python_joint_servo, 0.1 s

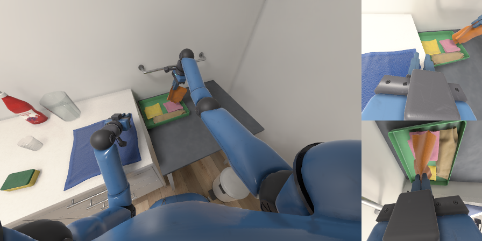R joints -5 67 44 17 -98 82, 772 -89 987, 16 31 -94, -94 -25 -24, 6. L joints 2 4 139 9 -81 -6, 557 197 999, 88 -13 -47, -14 -99 0, 16. Torso joints 569. Base. Head -10 52. Camera 104 -13 1488, 60 -11 -79, -17 -98 0
right.servo_j([-0.089, 1.161, 0.762, 0.300, -1.718, 1.440])
right.gripper.move(0.006)
left.servo_j([0.033, 0.065, 2.427, 0.158, -1.416, -0.107])
left.gripper.move(0.016)
torso.move(0.569)
base.move(0.000, 0.000, 0.000)
head.move(-0.176, 0.909)

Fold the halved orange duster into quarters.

right.servo_j([-0.079, 1.125, 0.812, 0.319, -1.642, 1.536])
right.gripper.move(0.007)
